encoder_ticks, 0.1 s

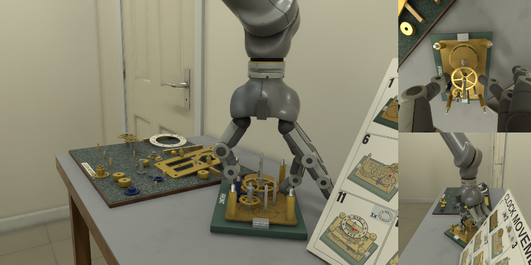R joints -32 57 -44 101 41 53 -12, 618 1 56, 1 1 -100, 75 -66 0, 62, tips 0 -44 176, 30 109 169, 0 42 178, -30 112 168. Torso joints 878. Base. Camera 267 -438 267, 45 86 -22, 89 -46 1
1680,2698,1551,3192,2516,2656,1908,62,0,-44,176,30,109,169,0,42,178,-30,112,168,878,0,0,2048

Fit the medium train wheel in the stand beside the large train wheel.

1677,2691,1547,3194,2509,2661,1910,64,0,-45,176,30,123,158,0,42,178,-30,122,160,878,0,0,2048
